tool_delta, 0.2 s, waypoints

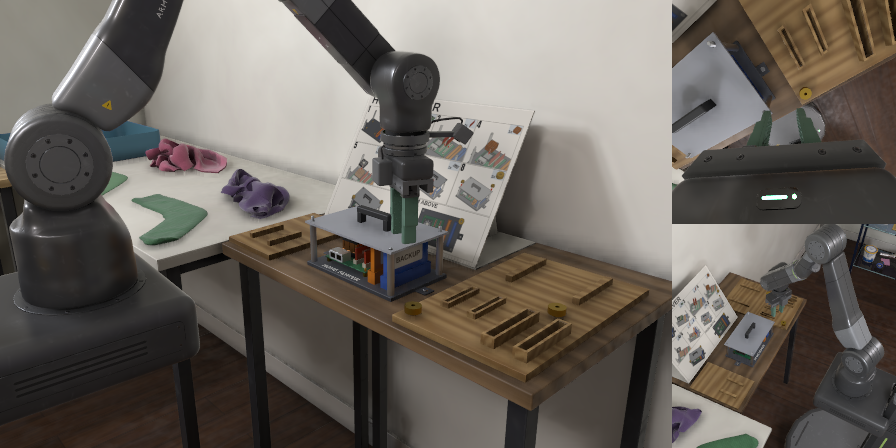R 94 317 889, 0 100 1, 25 1 -97, 35. Base. Camera 446, -1 32 95, 100 2 0

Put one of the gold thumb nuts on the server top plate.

R500533525500500461500 B500500500
